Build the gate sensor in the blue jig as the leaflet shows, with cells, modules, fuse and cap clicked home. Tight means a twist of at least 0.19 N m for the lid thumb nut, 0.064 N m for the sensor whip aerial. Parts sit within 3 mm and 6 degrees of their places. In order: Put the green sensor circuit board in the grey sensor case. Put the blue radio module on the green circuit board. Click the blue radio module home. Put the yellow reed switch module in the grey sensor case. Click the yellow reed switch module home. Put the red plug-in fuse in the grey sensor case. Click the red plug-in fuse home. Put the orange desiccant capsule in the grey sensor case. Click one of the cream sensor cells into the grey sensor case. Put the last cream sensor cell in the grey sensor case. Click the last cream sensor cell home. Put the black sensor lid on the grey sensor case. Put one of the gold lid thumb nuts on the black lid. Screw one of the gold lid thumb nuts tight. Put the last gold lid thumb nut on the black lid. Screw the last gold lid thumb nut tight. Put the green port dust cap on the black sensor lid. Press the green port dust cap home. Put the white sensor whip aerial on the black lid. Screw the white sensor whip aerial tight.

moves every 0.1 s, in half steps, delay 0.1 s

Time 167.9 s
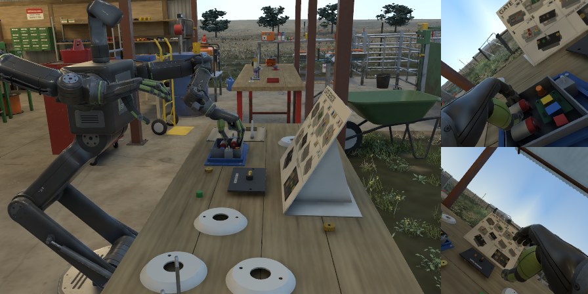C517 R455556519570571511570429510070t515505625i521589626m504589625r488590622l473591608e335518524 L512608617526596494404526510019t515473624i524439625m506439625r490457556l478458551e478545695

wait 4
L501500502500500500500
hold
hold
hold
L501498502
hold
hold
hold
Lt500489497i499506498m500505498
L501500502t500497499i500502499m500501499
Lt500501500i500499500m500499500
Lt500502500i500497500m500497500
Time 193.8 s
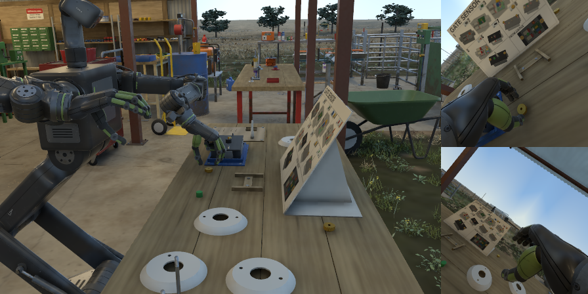C517 R450556470570571511570430510070t515505625i521589626m504589625r488590622l473591608e330518475 L489611563505600500401505511038t515480624i524427625m507427625r490460566l479461560e473561641

L498524501e500506500
L501514502
hold
hold
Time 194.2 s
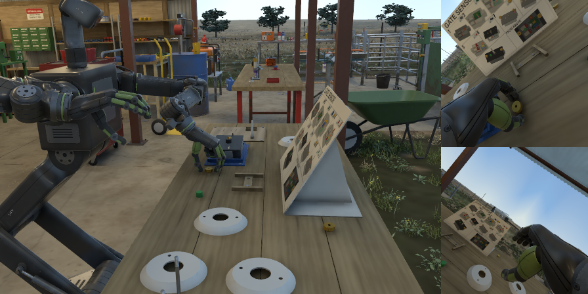C517 R450556470570571511570429510070t515505625i521589626m504589625r488590622l473591608e330518475 L489616563505600500401505511038t515480624i524427625m507427625r490460566l479461560e473563641

hold
hold
L501504502499498498500
hold
L500504503500500500500
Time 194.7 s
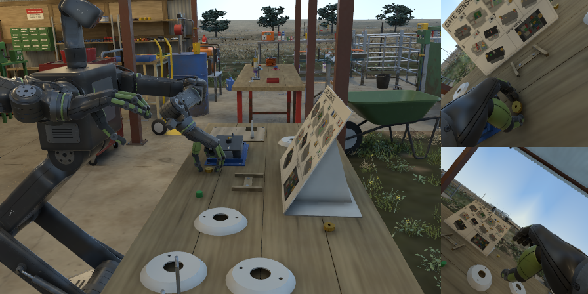C517 R450556470570571511570429510070t515505625i521589626m504589625r488590622l473591608e330518475 L489616563505600499401505511038t514480624i524427625m507427625r490460566l479461560e473563641

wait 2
L502500503t501495500i500504500m500505500
L502498503t500495500
Lt500495500i500504500m500505500
Lt500496500i500504500m500505500
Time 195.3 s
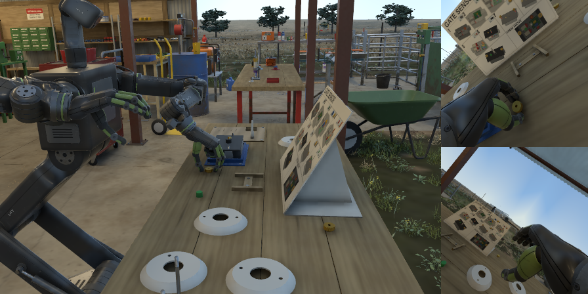C517 R450556470570571511570429510070t515505625i521589626m504589625r488590622l473591608e330518475 L489616563505600499401505511029t515475624i523431625m506431625r490460566l479461560e473563641

Lt500496500i500504500m500505500
Lt500496500i500504500m500505500
Lt500496500i500504500m500505500
Lt500501500i500504500m499500500
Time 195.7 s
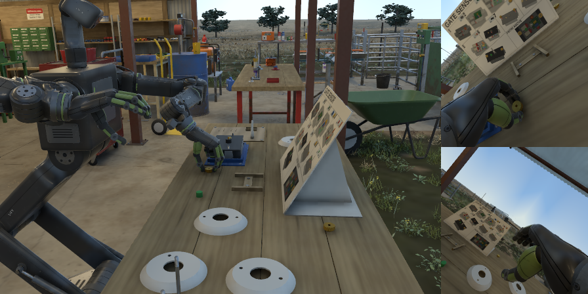C517 R450556470570571511570430510070t515505625i521589626m504589625r488590622l473591608e330518475 L489616563505600499401505511022t515472625i524435625m507436625r490460566l479461560e473563641

Li500504500m500499500
Lt500495499i500501500m500502499
Lt501489497i500501499m500505498r500500498l500500498
Lt501490498r500500497l501500497
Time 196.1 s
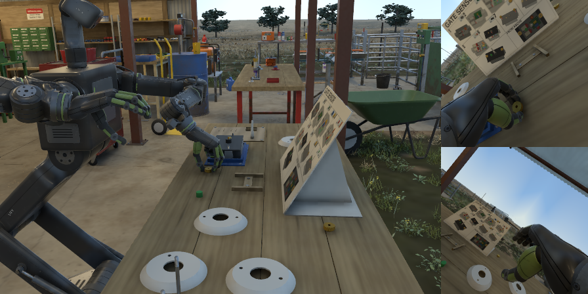C517 R450556470570571511570430510070t515505625i521589626m504589625r488590622l473591608e330518475 L489615563505600499401505511020t515472624i524437625m506437625r490460566l479461559e473563641

Li499502499m500504499
Li499504499r500500497l501500497
Lt501492498m500505498r500500497
Lt501491498l500500498
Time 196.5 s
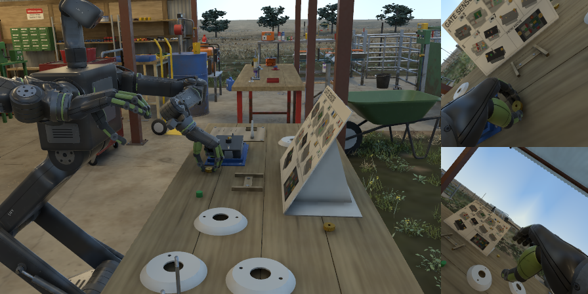C517 R450556470570571511570430510070t515505625i521589626m504589625r488590622l473591608e330518475 L489616563505600499401505511019t515471624i524436625m506437625r490460562l479461556e473563641

Lr500500497l500500498
Ll500500498
hold
L500496503r500499498l500499498
L500486503
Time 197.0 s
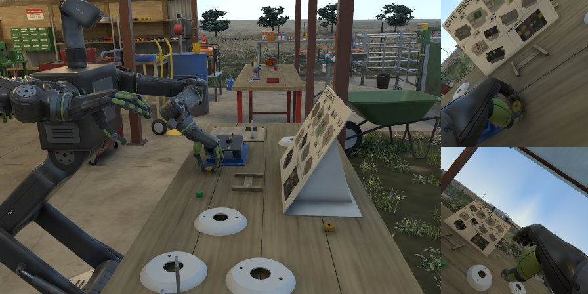C517 R450556470570571511570430510070t515505625i521589626m504589625r488590622l473591608e330518475 L489615563505600499401505511019t515471624i524436625m506437625r490460559l479460553e473563641

L501470502
L501444502r499499499l500499499
L500422503
L504412509e503448508
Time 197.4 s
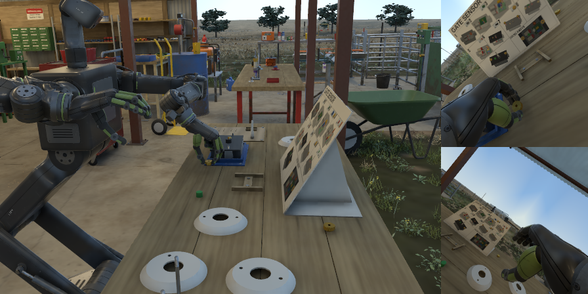C517 R450556470570571511570430510070t515505625i521589626m504589625r488590622l473591608e330518475 L489607563505600499401505511019t515471624i524436625m506437625r490459557l478459552e474560641

L511416519r500499499l500499499e502450516
L527442544e493468542
L544472567t501489497i499505499m500506498r500498499e487486571
L553490580500500500500e481498580
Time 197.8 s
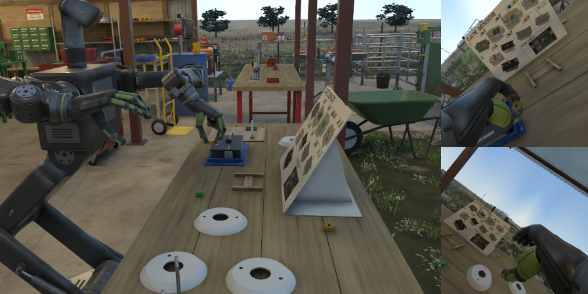C517 R450556470570571511570429510070t515505625i521589626m504589625r488590622l473591608e330518475 L494592571505600499401505511019t515471624i524436625m506437625r490458556l478458551e472551651

L553498580e478504578
L546506570e477506566
L535514556t501488497
L522510534i499506498m499507498
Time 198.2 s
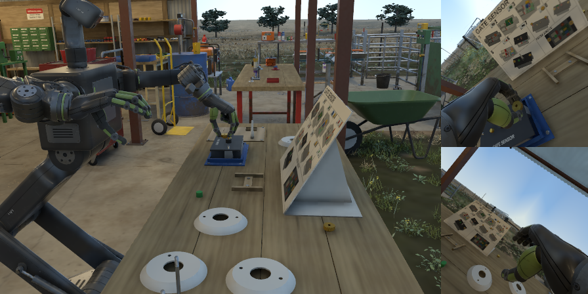C517 R450556470570571511570430510070t515505625i521589626m504589625r488590622l473591608e330519475 L504593586505600499401505511019t515470624i523437625m507437625r490457556l478458551e468552665

hold
hold
hold
Lt500489497i500504499m500505498
